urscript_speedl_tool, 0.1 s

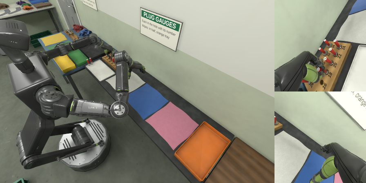R -23 616 701, 0 100 0, 77 0 64, 96, tips 15 -12 123, 21 106 124, 4 106 125, -13 107 122, -28 104 102. L -269 720 1078, 2 100 4, -98 3 -17, 3, tips 15 -37 124, 23 -51 124, 5 -59 126, -10 -43 56, -22 -42 51. Base. Camera 794, -1 75 66, 100 1 0

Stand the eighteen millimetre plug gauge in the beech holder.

speedl(in_tool([0.000, 0.000, 0.000, 0.00, 0.00, 0.00]), a=5) # right
rq_move(0) # right
set_thumb([0.000, 0.000, 0.000]) # right
set_index([0.000, 0.000, 0.000]) # right
set_middle([0.000, 0.000, 0.000]) # right
set_ring([0.000, 0.000, 0.000]) # right
set_little([0.000, 0.000, 0.000]) # right
speedl(in_tool([0.002, -0.004, 0.016, 0.00, 0.00, 0.00]), a=5) # left
rq_move(255) # left
set_thumb([0.000, 0.000, 0.000]) # left
set_index([0.000, 0.000, 0.000]) # left
set_middle([0.000, 0.000, 0.000]) # left
set_ring([0.000, 0.000, 0.000]) # left
set_little([0.000, 0.000, 0.000]) # left
set_base([0.000, 0.000, 0.00])
